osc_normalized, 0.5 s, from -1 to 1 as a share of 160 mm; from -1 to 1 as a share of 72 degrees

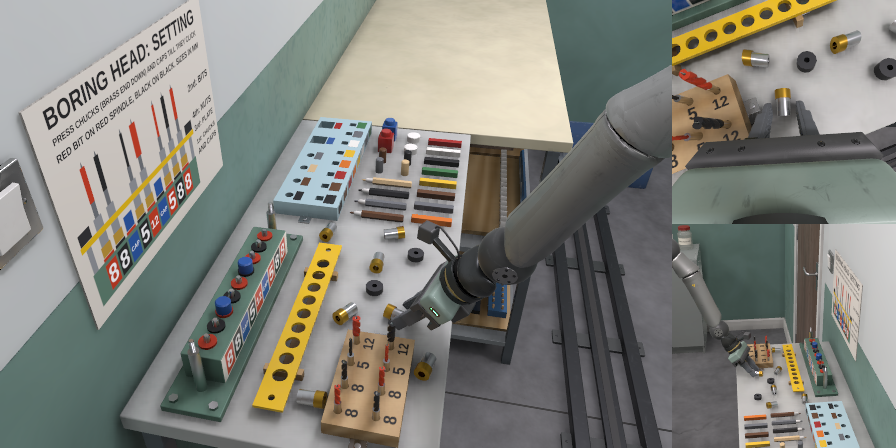R 579 -35 842, 59 -19 -78, -31 -95 0, 33. Base. Camera 525 651 1515, 19 -79 -59, -97 -22 -2

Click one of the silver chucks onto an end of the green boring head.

[0.009, 0.001, -0.020, 0.000, 0.000, 0.000, 0.99, 0.000, 0.000, 0.000]
